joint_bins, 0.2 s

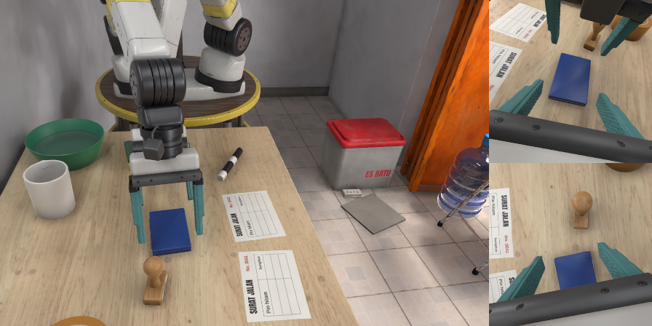R joints -9 52 2 63 -15 49 13, 819 -51 58, 30 3 -95, 8 -100 0, 90. L joints -39 41 -13 111 -113 26 139, 707 -59 45, 75 6 -66, 8 -100 0, 90. Camera 1335 -40 556, -81 18 -56, 18 98 6

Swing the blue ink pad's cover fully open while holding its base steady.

127 132 125 131 126 122 131 209 134 135 132 124 117 129 135 209
